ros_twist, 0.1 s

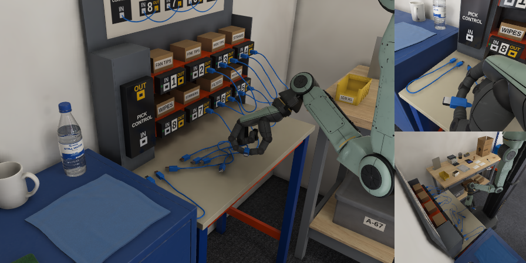R 397 64 117, -19 45 -87, 93 37 -1, 2, tips 21 40 129, 28 69 132, 8 54 76, -14 52 67. Base. Camera -176 830 714, 63 -61 -48, -69 -72 2

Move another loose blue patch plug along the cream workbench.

twist: {linear: {x: -0.011, y: 0.107, z: -0.146}, angular: {x: -0.09, y: -0.04, z: 0.39}}
gripper: {position: 0.000}
thumb: {thumb_x: 0.001, thumb_y: 0.023, thumb_z: -0.011}
index: {index_x: 0.005, index_y: -0.011, index_z: -0.018}
middle: {middle_x: 0.000, middle_y: 0.000, middle_z: 0.000}
ring: {ring_x: 0.000, ring_y: 0.000, ring_z: 0.000}
cmd_vel: {linear: {x: 0.000, y: 0.000}, angular: {z: 0.00}}
